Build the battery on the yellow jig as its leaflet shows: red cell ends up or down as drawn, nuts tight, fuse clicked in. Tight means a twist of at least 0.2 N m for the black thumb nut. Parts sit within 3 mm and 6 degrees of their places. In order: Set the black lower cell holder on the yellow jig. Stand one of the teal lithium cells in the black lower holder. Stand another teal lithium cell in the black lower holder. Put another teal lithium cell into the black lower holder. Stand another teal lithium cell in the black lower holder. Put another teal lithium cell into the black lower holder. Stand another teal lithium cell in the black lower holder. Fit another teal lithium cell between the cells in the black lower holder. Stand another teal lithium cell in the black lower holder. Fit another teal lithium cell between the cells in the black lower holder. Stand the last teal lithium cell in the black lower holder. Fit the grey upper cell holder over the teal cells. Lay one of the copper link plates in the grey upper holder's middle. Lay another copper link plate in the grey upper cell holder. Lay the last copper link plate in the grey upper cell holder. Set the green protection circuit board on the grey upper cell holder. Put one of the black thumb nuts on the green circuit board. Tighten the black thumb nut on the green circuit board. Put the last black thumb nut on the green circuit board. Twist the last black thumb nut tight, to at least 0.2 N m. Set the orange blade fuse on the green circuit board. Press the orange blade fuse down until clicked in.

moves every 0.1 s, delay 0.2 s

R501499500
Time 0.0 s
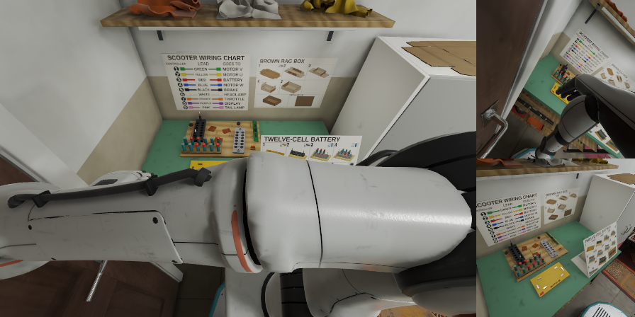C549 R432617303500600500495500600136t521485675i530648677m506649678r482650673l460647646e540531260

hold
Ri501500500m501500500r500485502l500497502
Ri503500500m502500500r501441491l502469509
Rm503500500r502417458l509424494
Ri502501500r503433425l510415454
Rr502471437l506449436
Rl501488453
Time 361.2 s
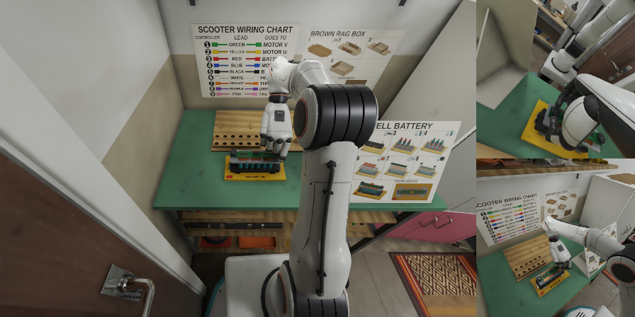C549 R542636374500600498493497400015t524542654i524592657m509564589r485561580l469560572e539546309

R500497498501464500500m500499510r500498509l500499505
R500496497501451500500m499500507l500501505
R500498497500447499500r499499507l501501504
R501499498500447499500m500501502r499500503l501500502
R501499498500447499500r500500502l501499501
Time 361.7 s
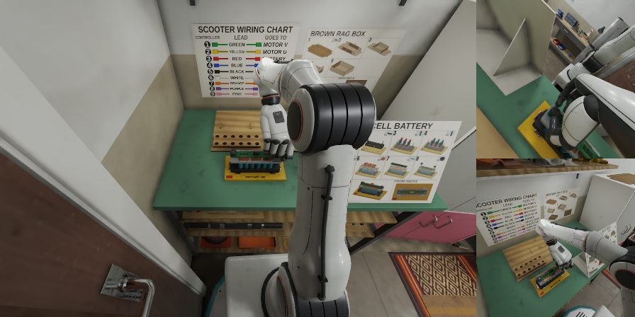C549 R542635373500600498546499411015t524541654i525592656m509561603r486558591l469557581e533542301

R501498498500448499500m500500501l500499501
R501498498501448499500
R502498498501447500500l501499501
R502498498501447500500l501499501
R502499498501449500500l501499501
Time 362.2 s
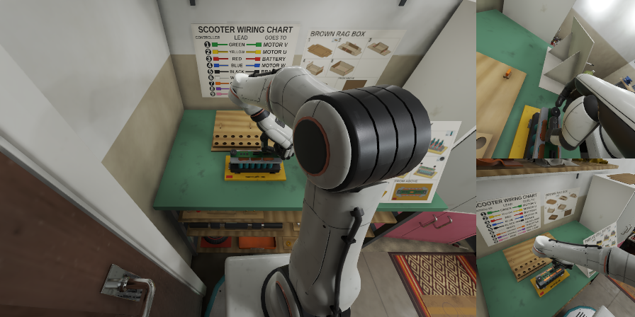C549 R542635373502600499600498491015t524540654i525593656m509562605r486557593l469556583e534533276

R502499498501450501500
R502499498502456501500
R501498499502462501500
R501499499502466501500
R501499499502471501500
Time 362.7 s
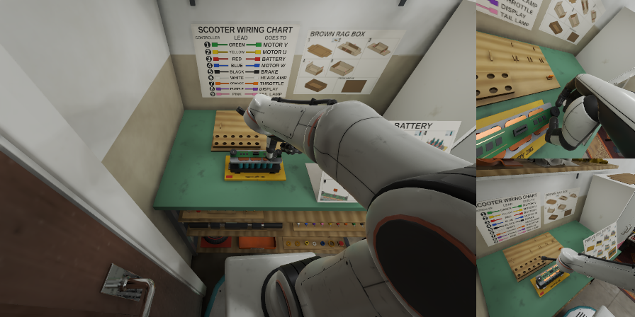C549 R543636373502600500569499573015t524540654i525593656m509562605r486557594l470555584e541532250

R501498499502477501500
R501498500501483501500
R501499500501484501500
R501499500501484501500
R501499500501484501500
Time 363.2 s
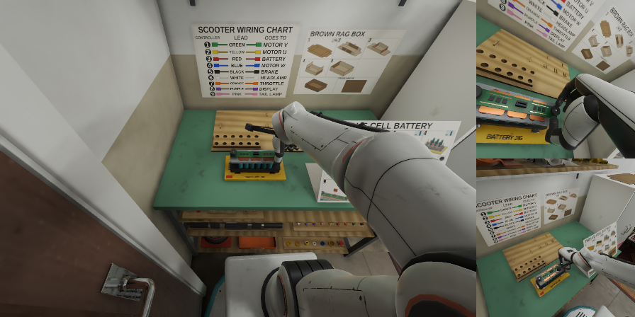C549 R543635373501600501529499596015t524540654i525593656m509562605r486557594l470555584e539533243

R501499500501484501500
R501499500501484501500
R500500500500485501500i499499500
R500500500500484501500
R500500500501484501500
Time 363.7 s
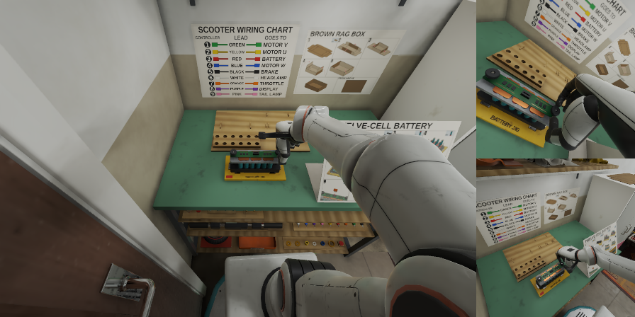C549 R543635373501600502499498600015t524540654i525593656m509562605r486557594l470555584e537533244

R500499500501484501500
R500499500500484501500
R501500500500481501500
R501499501500476500500
R500500501500473501500
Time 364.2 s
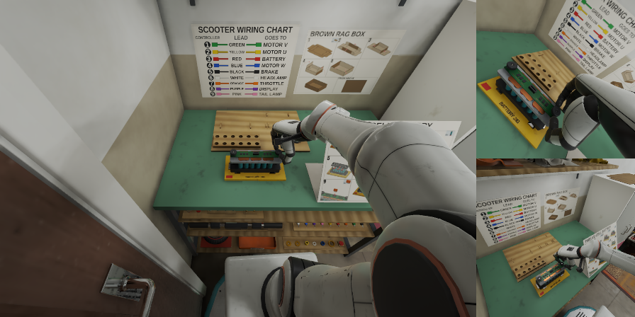C549 R543635373500600502469498595015t524540654i524593657m509562605r486557594l470555584e536532250

R500500501500472501500
R500500501500467501500
R500500501499459500500
R500501501499454500500
R500501501498450501500
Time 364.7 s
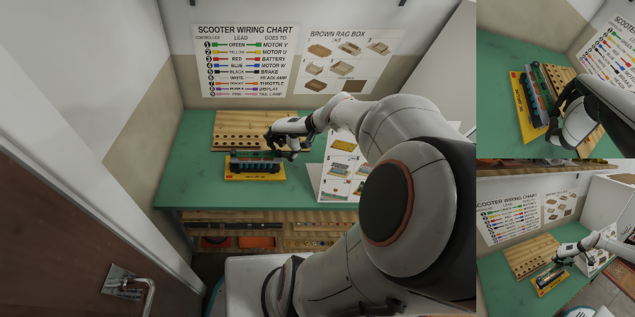C549 R543635374499600503423497563015t524540654i524592657m509561605r486557594l470555584e542531268

R500502500498449501500
R500503500498449500500
R500503500497460499500
R500502500497480499500
hold
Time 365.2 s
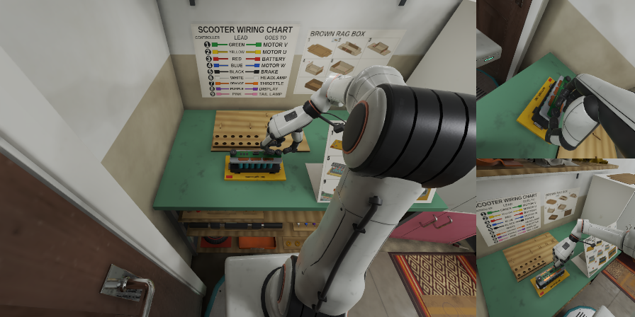C549 R542636374497600503403498476015t524540654i524592657m509561605r486557594l470555584e548538293

hold
hold
hold
Rt501503501i501497500
Rt501505501i501495500
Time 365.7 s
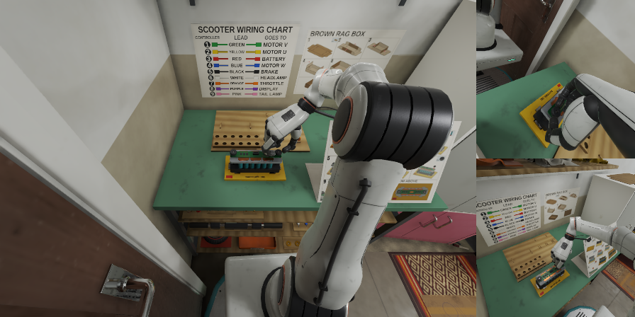C549 R542636374498600500406498467015t524540654i524592657m509561605r486557594l470555584e548539295

Ri501495500
Rt500503500i500495500
Rt500499499i500498499
Rt500503497i500495497m500500497r500500497l500501498
Rt501507496i502491495m500500495r500500496l501500496
Rt501509496i502491495r500500496l501501496
R500499500500503500500t501509497i502490496m500500495r500500496l501501496
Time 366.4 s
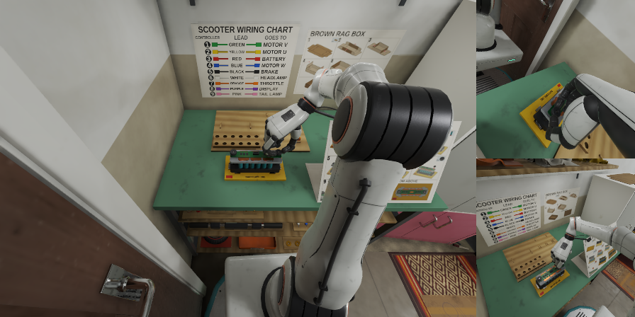C549 R542636374498600500406498467009t524545654i525587656m509562603r486557592l470556583e548539296

R501498499500521500500m500500496r500500496l501501497
R501498498500541500500m500500496r500501496l500501497
R502498498501550500500m500500496r499501496l500501497
R502498498501552500500t501509497m500500496r499501496l500501497
R502498497502549500500m500500496r499501496l500501497
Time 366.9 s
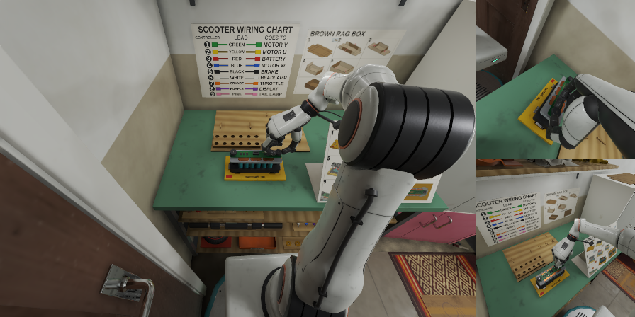C549 R542636374498600499400499508007t524545654i526586656m509562596r486558586l470557577e547534283

R501498497502547500500m500501496r500501497l500501497
R501498497502540500500
R501498497502532499500m500502498r500502498l500501499
R501499497502528499500
R501499497502527499500
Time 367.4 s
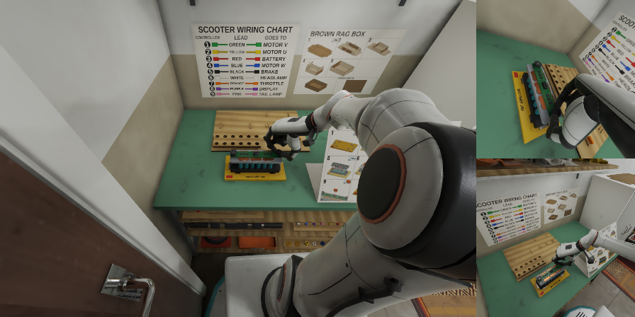C549 R543636374498600500439498579008t524546654i526587656m509563590r486559581l469559573e539531259

R501499497501523499500
R501499498501519498500
R501499498501517498500
R501499498500516499500
R501499498500515500500
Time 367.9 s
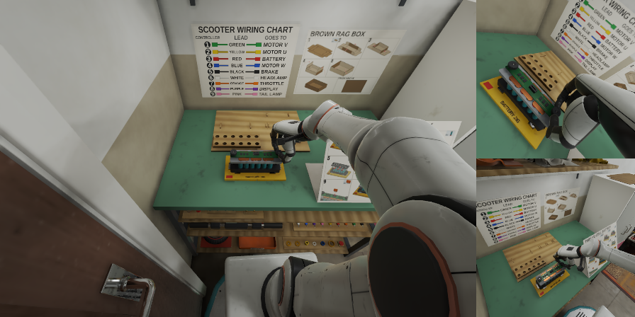C549 R543636373499600502478498598008t525546654i526587656m509564589r486560580l469560572e536532247

R501500498500515499500
R501500498500516499500
R501500498500516499500
R501500498500516499500
R501500498500516499500
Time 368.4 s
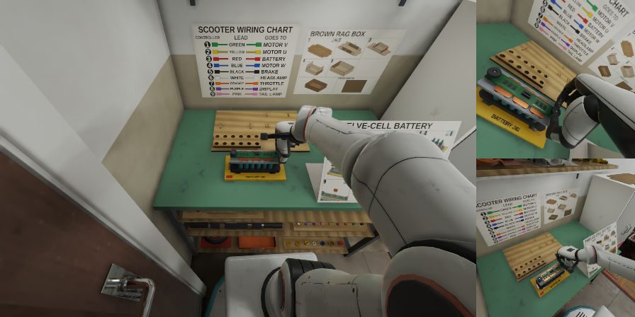C549 R543636373500600502508498600008t525546654i526587656m509564589r486560580l469560572e538533243

R501500498500516499500
R501500498500516499500
R501500499500517499500
R501500499499522499500
R501499499500528499500
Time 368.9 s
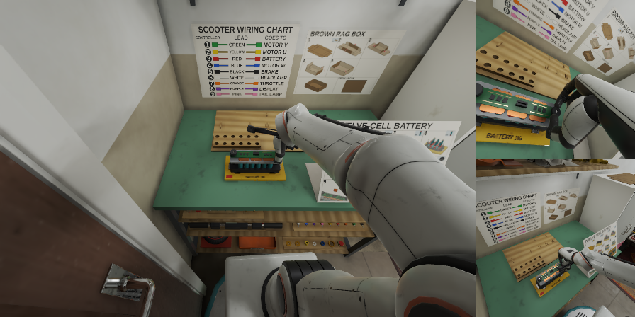C549 R543636373501600502537498593008t525546654i526587656m509564589r486560580l469560572e540533244

R500499499500531499500
R500499499500536500500
R499499500499544500500
R499499500499548500500
R499499501499550500500
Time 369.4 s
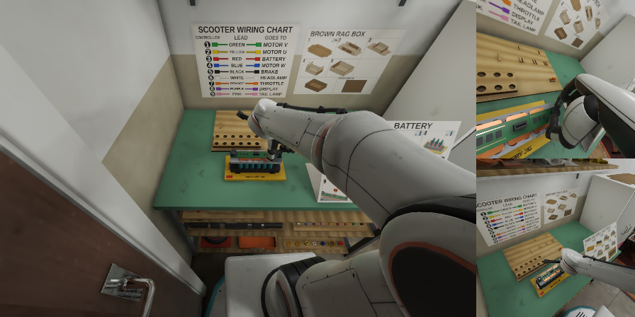C549 R542636373502600502583497556008t525545654i526586656m509564589r486560580l469560572e539531259

R499499501498551500500
R498499501498552500500
R498499501498551500500
R499499501499551501500
R499500502499552502500
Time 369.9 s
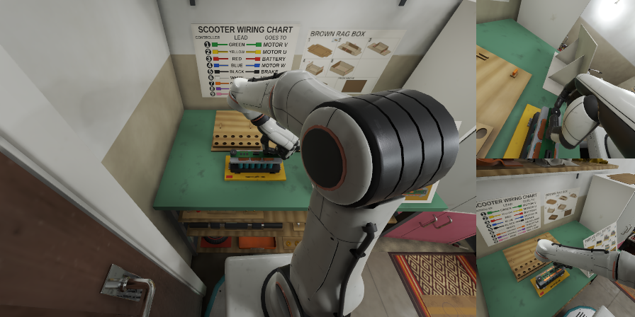C549 R542636373503600500593497464008t524545654i526586657m509564589r486560580l469560572e532536289

R500500502499552502500
R500499502499551502500
R500499502500551501500
R501498501500538501500
R501498500500517502500
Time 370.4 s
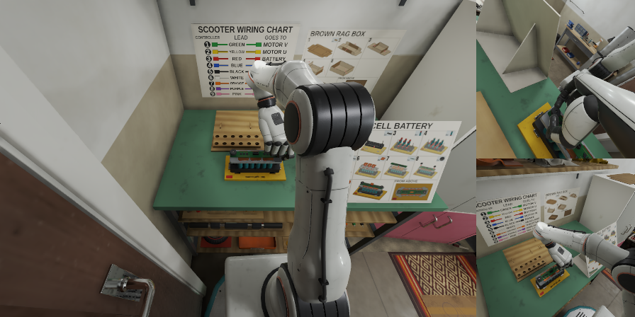C549 R541636374502600498523498403008t524546654i526586657m509564589r486560580l469560572e536545308

R500498500
hold
Rr500501499
Rt501504499i501495498r500501500
Rt500499500i500500501r500499500
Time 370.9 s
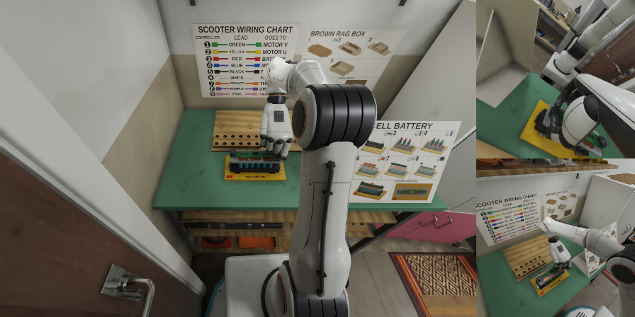C549 R541636374500600497498498400008t524545654i526586657m509564589r486561579l469560572e538546309

Ri500501500r500499500
Rt500498500i500501499
Rt500498500i500501499
Rt500496500i500502499
Rt500497500i500503499
hold
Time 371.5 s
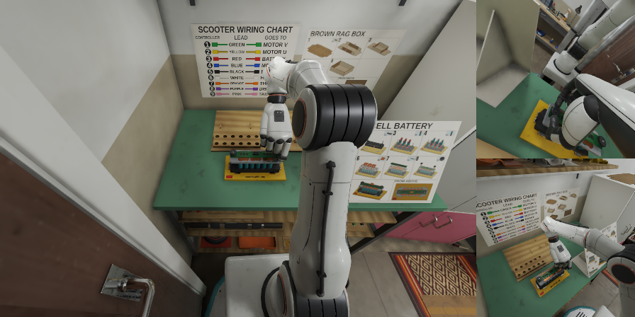C549 R541636374500600498498498400013t524543655i525590657m509564589r486560580l469560572e538546309

Ri499502500m500499503r500500502l500499502
Ri499500500m500499508r500499502l500500504
R501499499500486500500m500497510r500498508l500498505
R500497498500465500500m500499510r500498506l501497508
R499497497500452500500m500500507
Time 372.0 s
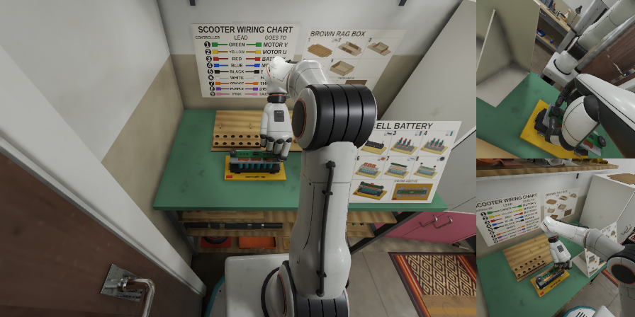C549 R541636374500600498500498400016t524540655i524593656m509562595r486559582l468559575e537546308

R500498497500448500500m500501505r500500503l501500502
R501499498500448499500r500500503l501500502
R501498498501448499500m500500502r500500503
R501498498501449500500r500500503
R502498497500448500500r500500503l500499502
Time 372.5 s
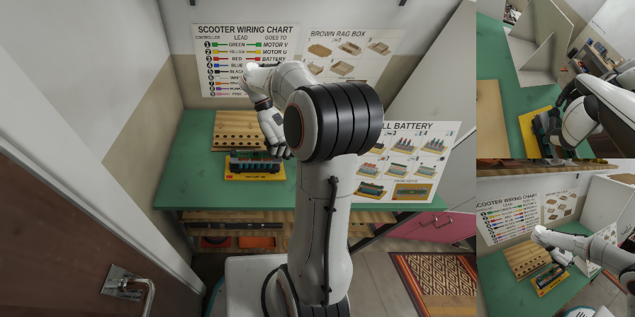C549 R542635373501600498578498438016t524540655i524592656m509562605r486557590l470556582e532538293

R502499498501448499500
R502499498501447500500
R502499498501448500500
R502499498502451500500
R501499498502455501500
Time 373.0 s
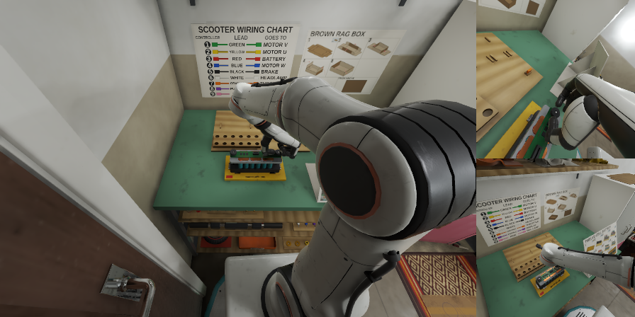C549 R542635373502600499595498531015t524540655i524592656m509561605r486557593l469555585e538531264

R501498498502462501500
R501498499502467501500
R501499499501471501500
R501499500501477501500
R501499500502482501500
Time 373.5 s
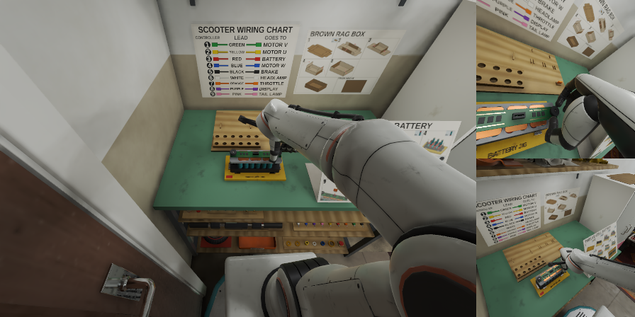C549 R543635373502600501549499587015t524540655i524592656m509562605r486557593l469555585e540532245

R501498500502484501500
R501499500501484501500
R501500500500485501500
R501500500500485501500
R500499500501484501500
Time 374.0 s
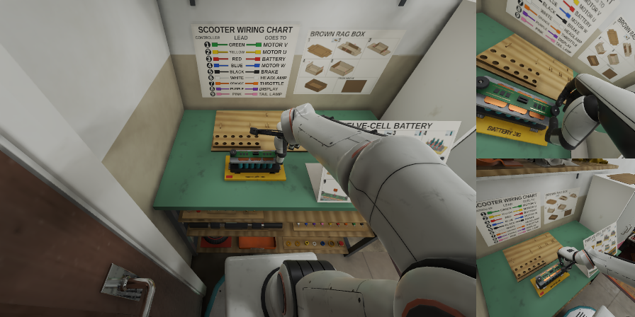C549 R543635373501600502517498599015t524540655i524593656m509562605r486557593l469555585e538533243

R500499500501484501500
R501499500500485501500
R501500501500484501500
R500500501500484501500
R500499500500484501500
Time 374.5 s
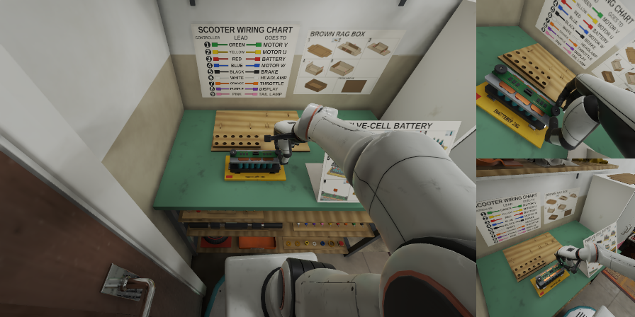C549 R543635373501600502487498599016t524540655i524593657m509562605r486557593l469555585e536532246

R500499500500482501500
R500499501501477501500
R500500501500473501500
R501500501500472501500
R500501501500467501500
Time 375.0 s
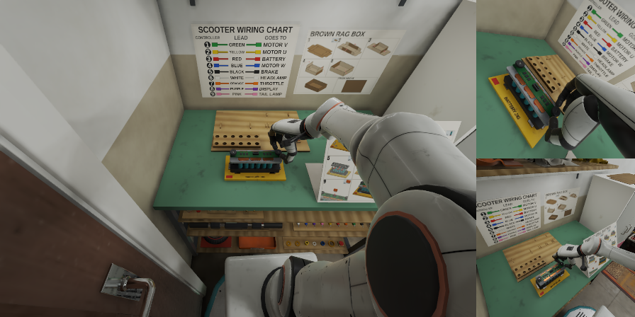C549 R543635374500600503452498588015t524540655i524593656m509562605r486557593l469555585e537531255

R500501501499460501500
R500501501499455500500
R500501501498451500500
R499501500498448500500
R500503500498448500500
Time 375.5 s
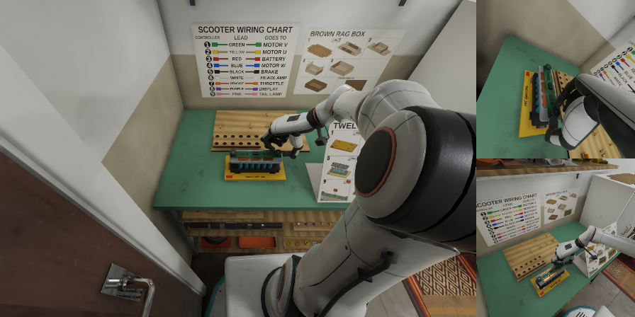C549 R542635374499600503406498534015t524540655i524593656m509562605r486557593l469555585e545533278

R500503500497459500500
R500502500497479500500
R500501500497494500500
hold
hold
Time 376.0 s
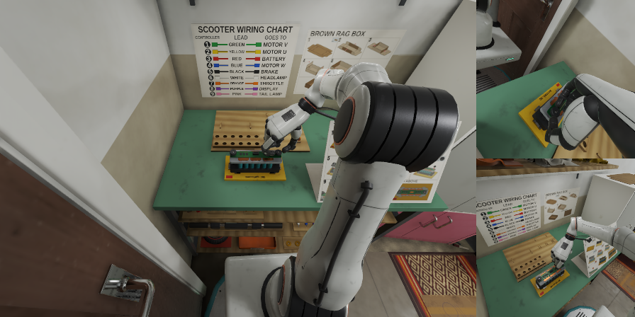C549 R542636374497600501406498467015t524540655i524593656m509562605r486557593l469555585e548539295

Rt500505500i500495500
Rt500511500i501489500
Rt500503499i500497499m500500499l501500499
Rt501508496i501492495m500500496r499500497l501501497
Rt502515492i503486491m500499495r500500496l501501496
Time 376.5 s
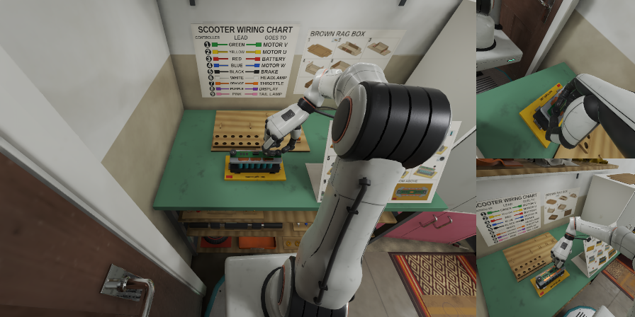C549 R542636374497600499406497467008t524545655i525588658m509562605r486557593l469555585e548539296

Rt502517492i503484491m500500495r500500496l501501496
R501498498500508500500t502517493i503483492m500500495r500500496l501501496
R501497498500524499500m500500496r500500496l501501497
R502497497500536499500m500500496r500501496l500501497
R502497497500540500500m500500496r500501496l500501497
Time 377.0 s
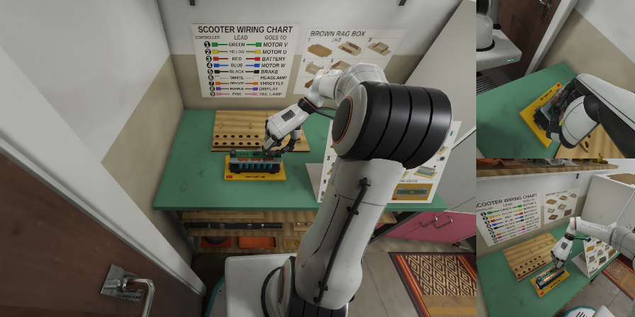C549 R542636374498600499403498476006t524547653i525588655m509561598r486557587l470557579e548538292

R501498498501541500500m500500496r499501496l500501497
R501498498502541500500m500501496r499501496l500501497
R501497497502541499500
R501497497502541499500m500502498r500502498l500501498
R501498497502539499500
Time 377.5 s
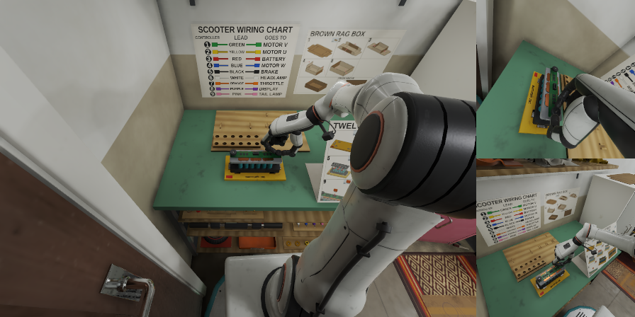C549 R543636374498600499413499549006t523547654i525587656m509562591r486559581l469559574e543532271

R501498497502535499500
R501498498502531499500m500501499r499502499
R501498498501527499500
R501498498501522499500
R501498498501519499500
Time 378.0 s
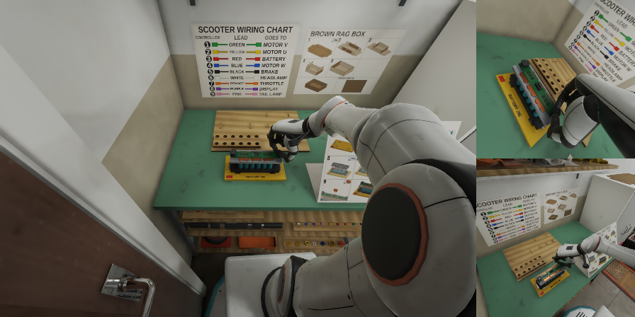C549 R543636373498600501461499592007t523547654i525588656m509564589r486561580l469560572e537531252

R501499498501518499500
R501499498501518499500
R501498498500518499500
R501498498500517499500t506516493
R501499499501517499500
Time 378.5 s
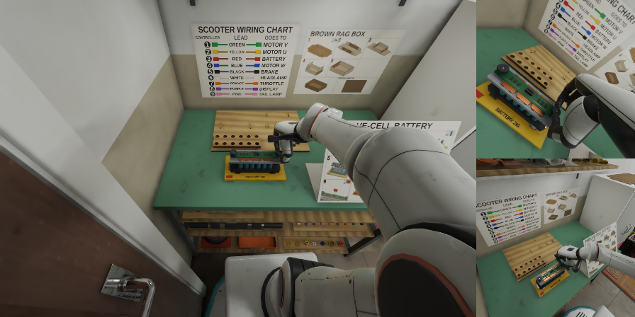C549 R543636373499600501495499600007t522548653i525587656m509564589r485561580l469560572e537532244

R501499499501517499500
R501499499500517499500
R501499500500517499500
R500499500500518499500
R500499499500522499500
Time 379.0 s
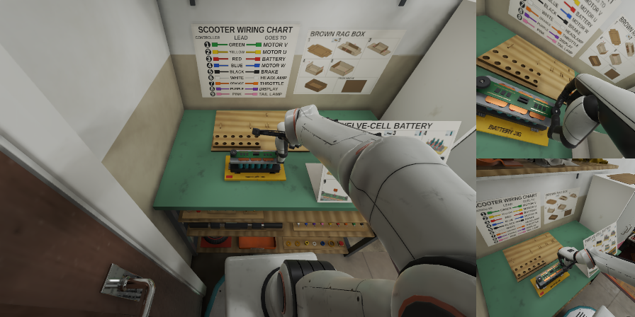C549 R543636373500600502527499596007t522548653i525587656m509564589r485561580l469560572e539533243

R501499500500526499500
R501499500500529499500
R499499500500527500500
R498499501500516499500t506517491i503485493
hold
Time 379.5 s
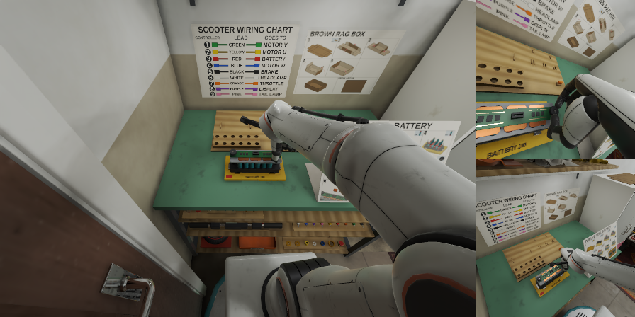C549 R543635373501600502566498575007t522547654i525586655m509564589r485561580l469560572e541532250

hold
Rt508517492i502486494
Rt504508496i501493497
Rt500499500i500499500
R499500501500500501500i500501500
Rt501498500i500502500
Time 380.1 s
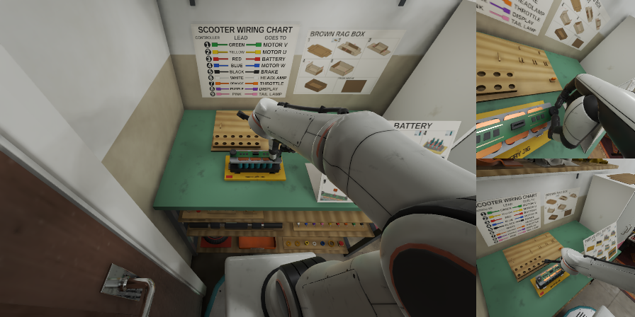C549 R543635373502600502572497569007t521547654i526586655m509564589r485561580l469560572e541531252

Rt501498500i500502500
Rt501497500i500503500
Rt500497500i499504500
Rt500497500m500499502r500499501l500499501
Rt502498500m500499507r500497504l501497504
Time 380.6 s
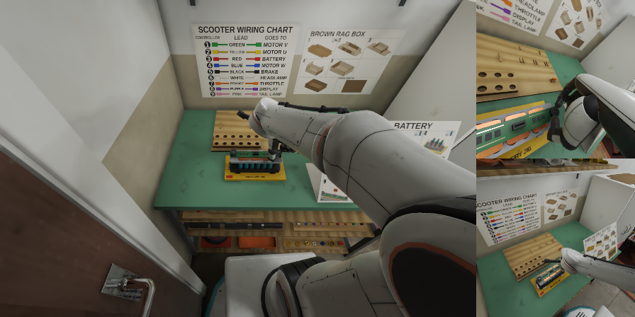C549 R543635373501600502572498569014t521543654i525591655m509564589r485561580l469560572e541531252

Ri500500501m500497511r501495506l502496506
Rt502500500i500500501m500498511r500498509l501498507
Rm500500508
Rt501500500r500500503l500500502
Rm500500503r500500503l501500502
